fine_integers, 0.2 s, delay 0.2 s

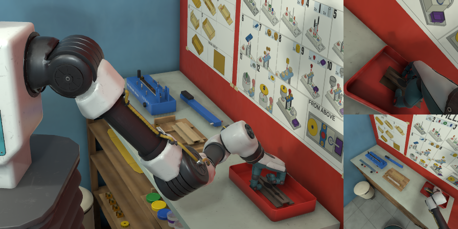R 401 -614 6, -2 -5 -100, 48 -88 3, 24, tips 17 20 107, 17 73 108, 6 44 73, -10 41 63, -21 39 58. Base. Camera -961 -463 859, 90 8 -42, 9 -100 0
40128,-61449,565,30005,7688,-509,2376,1660,1981,10673,1660,7337,10796,629,4378,7336,-986,4113,6320,-2116,3879,5781,0,0,0

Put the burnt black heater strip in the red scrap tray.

40276,-61361,2704,30004,7687,-509,2414,1678,1953,10665,1657,7330,10800,629,4373,7416,-984,4007,6574,-2118,3865,5898,-15,18,-6
